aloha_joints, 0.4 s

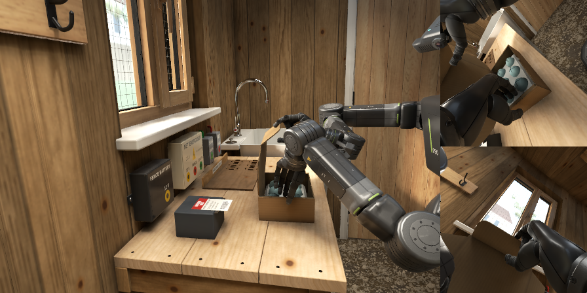R joints 98 19 -101 117 -27 -96 100, 562 25 1042, 96 12 -27, 27 0 96, 18, tips 15 25 124, 15 73 124, 7 43 69, -10 40 62, -22 40 55. L joints 62 32 -31 99 78 -91 -48, 530 138 879, 25 -1 -97, 0 100 -1, 32, tips 16 -23 125, 21 -70 126, 4 -70 126, -12 -68 122, -27 -68 110. Torso joints 186. Base. Camera 512 968 1209, 24 -95 -21, -97 -24 -5
[1.079, 0.565, -0.538, 1.734, 1.365, -1.589, -0.842, 0.33, 0.016, -0.023, 0.125, 0.021, -0.070, 0.126, 0.004, -0.070, 0.126, -0.012, -0.068, 0.122, -0.027, -0.068, 0.110, 1.712, 0.333, -1.765, 2.040, -0.471, -1.675, 1.742, 0.19, 0.015, 0.025, 0.124, 0.015, 0.073, 0.124, 0.007, 0.043, 0.069, -0.010, 0.040, 0.062, -0.022, 0.040, 0.055, 0.186, 0.000, 0.000, 0.000]

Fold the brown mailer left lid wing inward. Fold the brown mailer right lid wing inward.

[1.048, 0.609, -0.418, 1.809, 1.344, -1.559, -0.356, 0.34, 0.016, -0.023, 0.125, 0.021, -0.070, 0.125, 0.004, -0.071, 0.126, -0.012, -0.070, 0.122, -0.027, -0.073, 0.110, 1.781, 0.428, -1.624, 2.177, -0.251, -1.615, 1.715, 0.19, 0.016, 0.024, 0.124, 0.015, 0.071, 0.125, 0.007, 0.043, 0.074, -0.010, 0.040, 0.065, -0.022, 0.040, 0.058, 0.186, 0.000, 0.000, 0.000]
